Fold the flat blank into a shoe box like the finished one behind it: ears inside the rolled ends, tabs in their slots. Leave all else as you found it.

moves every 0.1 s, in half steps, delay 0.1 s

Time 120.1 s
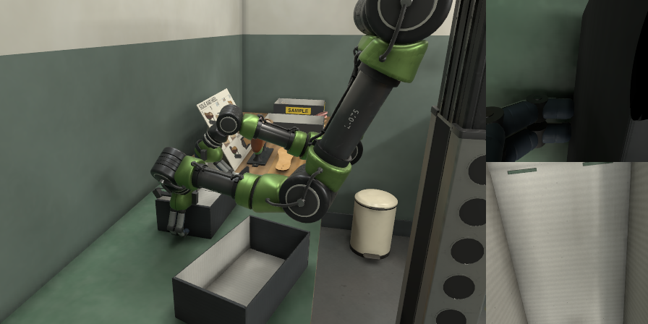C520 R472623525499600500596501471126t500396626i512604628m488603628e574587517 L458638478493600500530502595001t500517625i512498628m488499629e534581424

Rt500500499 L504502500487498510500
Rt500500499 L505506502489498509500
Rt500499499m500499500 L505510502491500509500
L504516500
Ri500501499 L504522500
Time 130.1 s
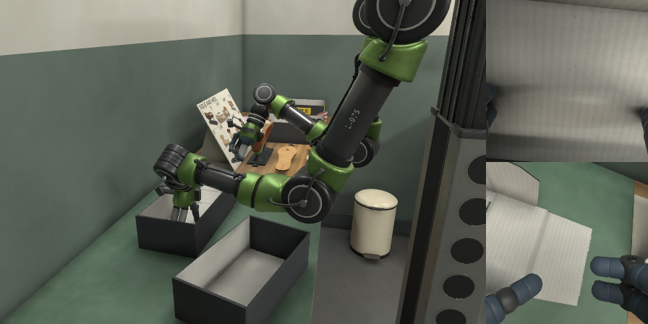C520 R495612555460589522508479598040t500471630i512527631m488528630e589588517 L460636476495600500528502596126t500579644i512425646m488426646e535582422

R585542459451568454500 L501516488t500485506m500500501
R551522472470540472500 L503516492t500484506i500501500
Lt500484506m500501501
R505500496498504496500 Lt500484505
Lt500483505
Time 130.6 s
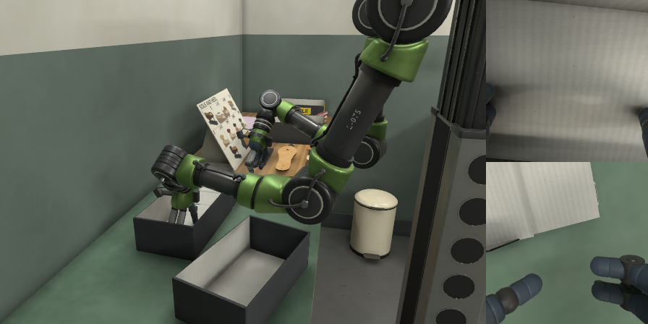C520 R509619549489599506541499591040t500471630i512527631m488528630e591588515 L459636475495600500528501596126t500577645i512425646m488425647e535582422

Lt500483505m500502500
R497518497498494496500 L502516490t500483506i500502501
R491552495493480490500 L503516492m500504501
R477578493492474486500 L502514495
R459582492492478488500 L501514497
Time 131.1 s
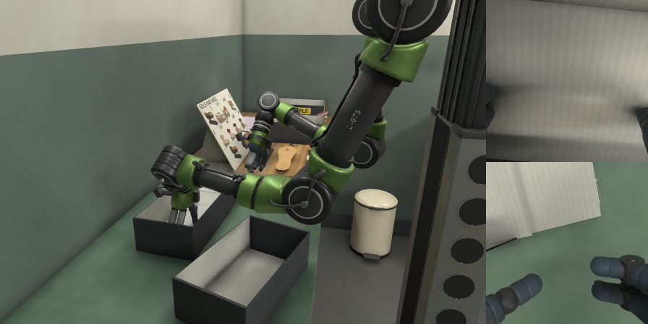C520 R509624548492600503536500593040t500471630i512527631m488528630e588588517 L459636476495600500528501596126t500576645i512425646m488424646e535582422

R434562495497488493500 Lt500483506m500505502
R411534503
R396512494500498500500 Lm500506502
R395500471
R413498438 Lt500485505i500503501m500506502
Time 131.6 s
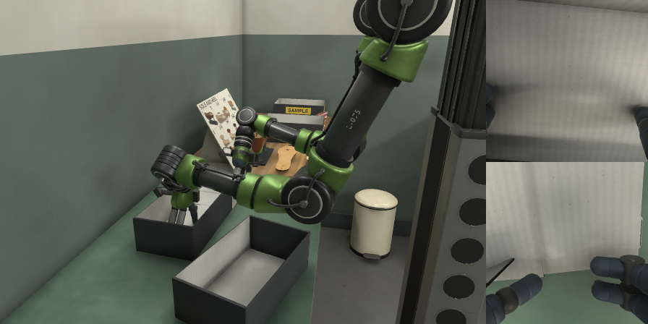C520 R492635548497600500528501596040t500471630i512527631m488528630e573586525 L459636476496600501529501596126t500574646i512425646m488425646e535582423

R437498410t500501500
R477498396 Lt500486505
R519498391 Lm500506502
R539498412
R532500448 Lt500486505m500505503
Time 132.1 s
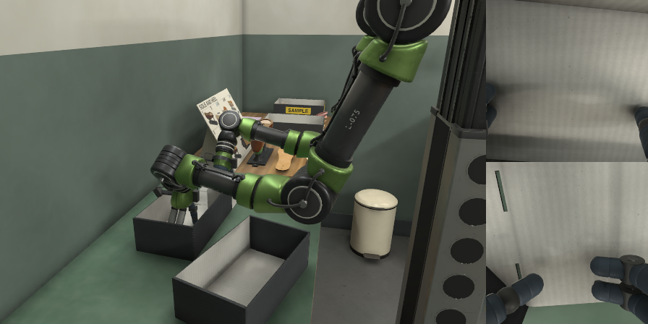C520 R484634531497600501528500596039t500472630i512527631m488528630e572586522 L459636476496600501529501596126t500574646i512426647m488426646e535582423

R501500502499500503500
R468500552500500504500t500499499
R461500594
R479500619t500499500 Li500501501m500506502
R489500632502500504500
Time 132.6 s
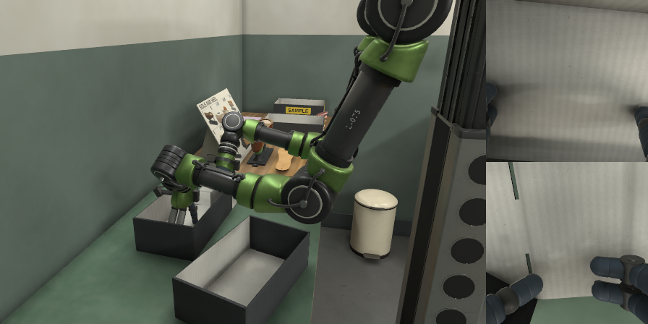C520 R483634535495600500529501596039t500471629i512527631m488528630e571586524 L459636476496600500529501596126t500574646i512427647m488426647e535582423

R484498635503500507500 Lt500487504
R462498629505500511500 Lm500505501
R439498618507500515500
R418498601507500516500 Li500501500
R399496583506500519500 Lt500488504i500500499
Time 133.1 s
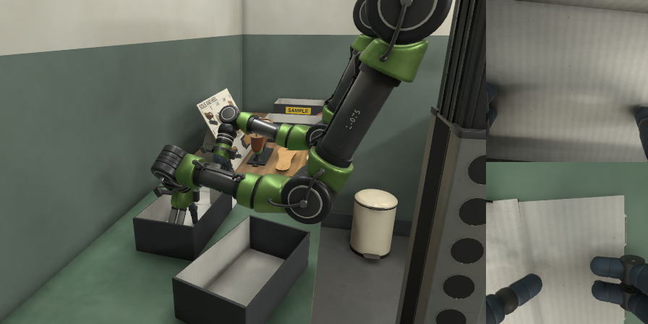C520 R475634562488599502528501596040t500471629i512527631m488528630e559581535 L459636476496600500529501596126t500574646i512427647m488426646e535582423

R390496548506500519500
R390496504507500515500
R424498462503500507500
R483498433500500496500 Li500500501m500505502
R541500426497500488500
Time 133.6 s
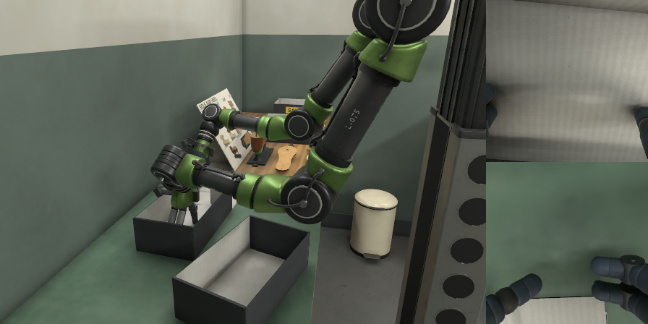C520 R455634567479598505528501596040t500471629i512527631m488528630e547575539 L459636476496600501529501596126t500574646i512426646m488426646e535582423

R580500429494500483500 Lt500489504
R585500426494500483500
R571500413494500483500t500501500
R538502399494500483500
R503500391494500483500
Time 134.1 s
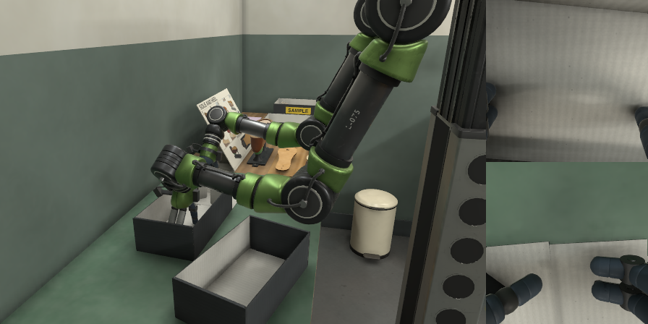C520 R468634553489599503529501596040t500471629i512527631m488528630e557581532 L459636476495600500529501596126t500574646i512426647m488426646e535582423

R464500400495500485500
R425500422497500488500 Lt500489504
R427500450
R461498476t500499500 Li500500499
R514498507502500504500 Lt500489504m500504502
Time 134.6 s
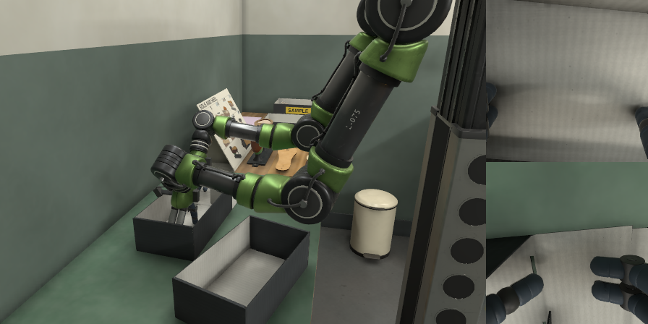C520 R460634533499600500529500596039t500472629i512527631m488528630e548577528 L459636476496600500529501596126t500575646i512426647m488426647e535582423

R559498539501500508500 Li500499499
R579500572502500510500
R577500601499502507500
R566500617492506506500
R563500621481514506500
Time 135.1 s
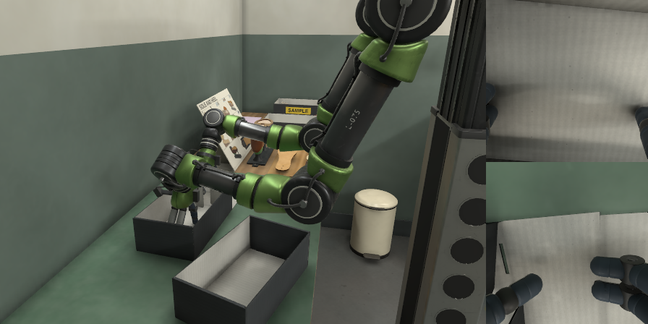C520 R470634543494600500529501596040t500471629i512527631m488528630e558582529 L459636476495600500529501596126t500575646i512426646m488426647e535582423

R561498615471520509500
R560498604466524513500
R548496577470520511500 Lt500490504
R529498544482514508500
R511498515
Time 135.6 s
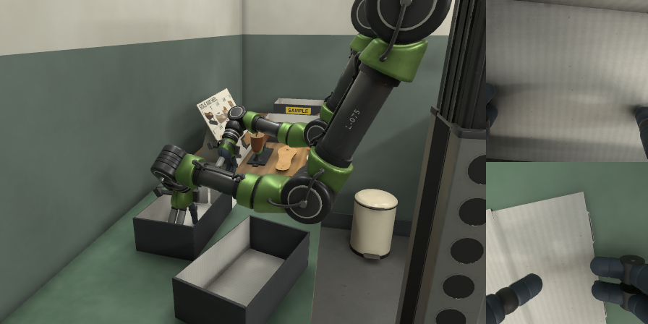C520 R483634568485597480541524588040t500471629i512527631m488528630e565582538 L459636476496600500529501596126t500575646i512426646m488426647e535582423

hold
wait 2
Lm500503501
hold
R498500496
hold
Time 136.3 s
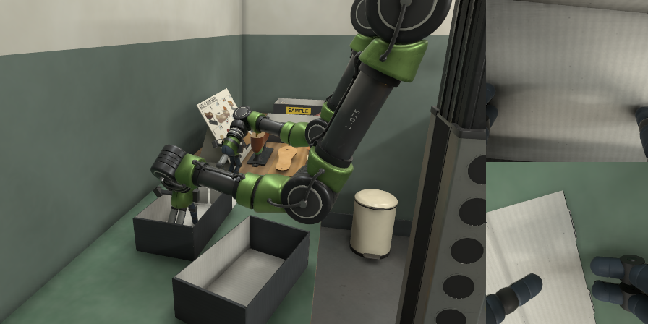C520 R484634569484596479542526587040t500471629i512527631m488528630e565582538 L459636476496600500529501596126t500575646i512426646m488426647e535582423

hold
hold
R498512496
R498524495 Lt500490503
R497528493 L502516495m500503501
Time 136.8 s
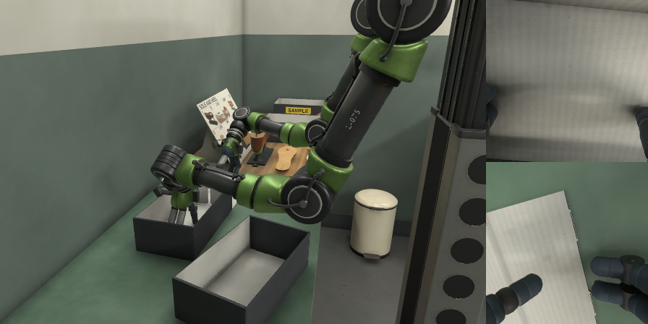C520 R484635568484596479542526587040t500471629i512527631m488528630e565582538 L459636476496600500529501596126t500575646i512426646m488426647e535582423

R498520490
R495510485 L504516498
R495504478 L504516498
R494502476 L504516500
R495500478 L504516500
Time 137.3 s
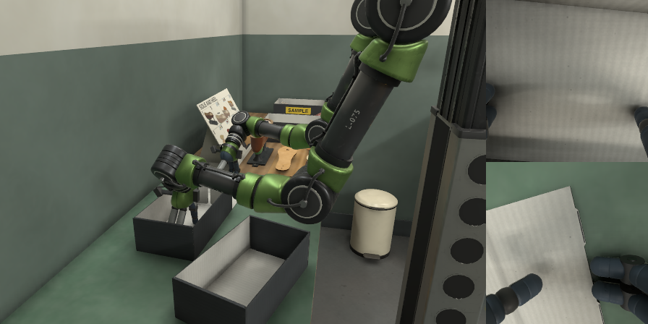C520 R483638565484597480542525587041t500471629i512527631m488530631e565582537 L459636476496600501529501596126t500574646i512425646m488425646e535582423

R496502482 Li500501501
Rm500494500 Lt500493503
R500502489m500492500 Lt500495503
R500500489m500490499 Lm500505502
R500496491m500488499 Lt500496502
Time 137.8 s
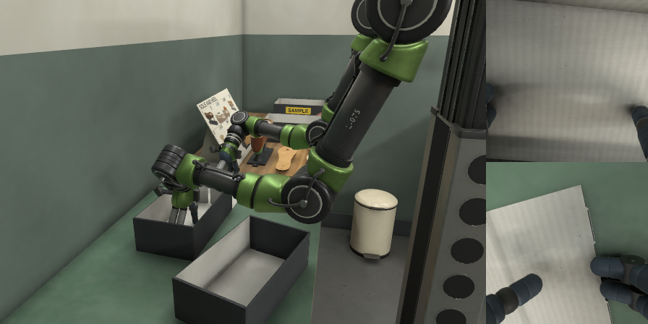C520 R482638564484597480542525587043t500471629i512527631m488535631e565582537 L460636477496600501529500596126t500572647i512426647m488425646e535582423

R500492491m500486498 Lt500497501
R500486491m500485497
R500478489m500483496 Lt500498501
R501472487m500482495 Lt500498501
R499466483m500480494 Lt500499501m500505502
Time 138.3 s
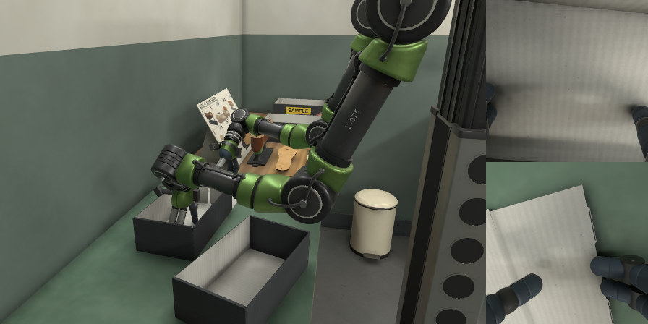C520 R482635564484597480542525587044t500471629i512527631m488536633e565582536 L460636477496600501529500596126t500573647i512426647m488426646e535582423

R496460477m500479494 Lt500499500i500501500
R493454470m500478493
R492452462m500477493 Lt500500499
R490454454m500477492 L503516497
R487460447m500478494 L502516495
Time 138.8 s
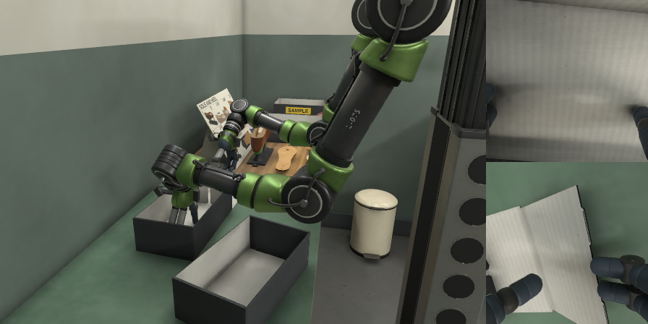C520 R481623560484597481542524587039t500471629i512527631m488527627e566583535 L460636477495600500529501596126t500573646i512426646m488426647e535582423

R486468445 L501516493t500501500
R488480459m500493502
Rm500501505
Rm500506506
Rm500508506 Li500499500m500501501
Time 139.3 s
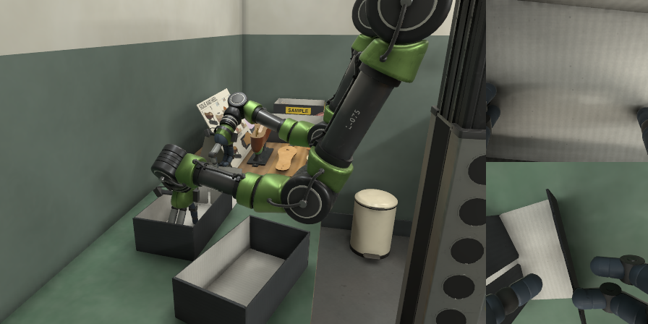C520 R479619553484597480542525587031t500471629i512527631m488511623e566583532 L459636476495600499529502596126t500576645i512427647m488428647e535582423

Rm500511507 Lt500498502
Rm500513507 Lm500501500
Rm500514508 Lt500497502m500501500
Rm500514507 Lt500497501m500500499
Rm500513507 Lm500499500
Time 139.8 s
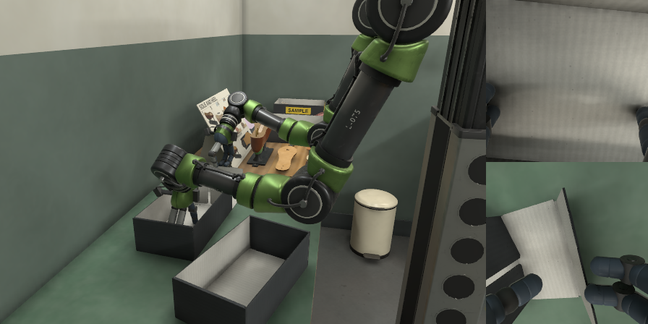C520 R479618553484597480542525587038t500471629i512527631m488525628e566583533 L459636476495600500529501596126t500576646i512425646m488428647e535582423

Rm500511506 Lm500499500
Rm500503502
Rm500496498 Lm500499500
R502496504m500494497
R505484522
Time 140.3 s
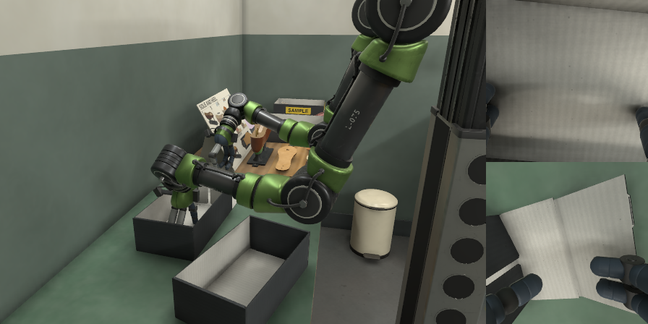C520 R479619553484597479542526587041t500471629i512527631m488530632e566583532 L459636476495600500529501596126t500575646i512425646m488427647e535582423

R512478541 Lm500498499
R517496562 Lt500497501
R521530572
R521568565
R516590550 Lm500498499
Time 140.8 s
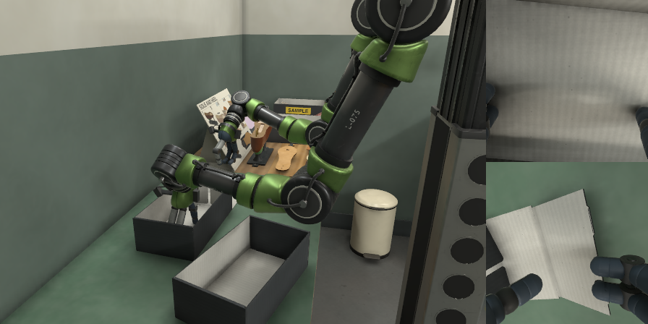C520 R483621565484596479542526587040t500471629i512527631m488528631e565582537 L459636476495600500529501596126t500575645i512425646m488427647e535582423

R511594528
R503582507 Li500501500m500498499
R494554483
R490530463
R486508449
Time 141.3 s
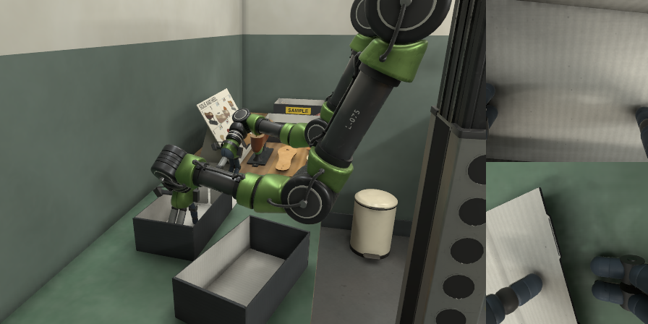C520 R483637566484596479542526587040t500471629i512527631m488528631e565582537 L459636476496600500529501596126t500575645i512426646m488426646e535582423

R485494448 Lm500498500
R488466455502500499500
R491436465503500501500 Li500501501
R490410463505500502500 Lm500498499
R487398451505500502500
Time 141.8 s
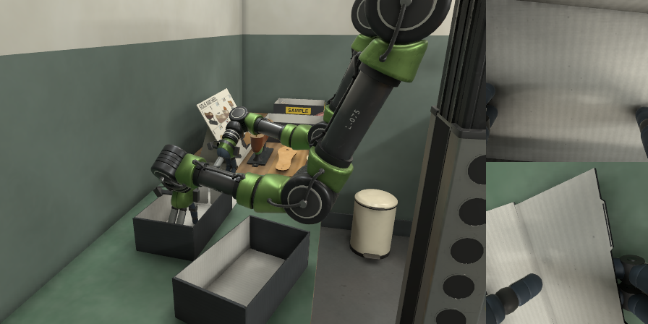C520 R480629557484597481542524587040t500471629i512527631m488528631e567584533 L459636476496600500529501596126t500575645i512426647m488426647e535582423

R481396434507500501500
R476400419507500501500
R472412403507500501500
R468424391507500501500
R466444381507500501500 Li500501499
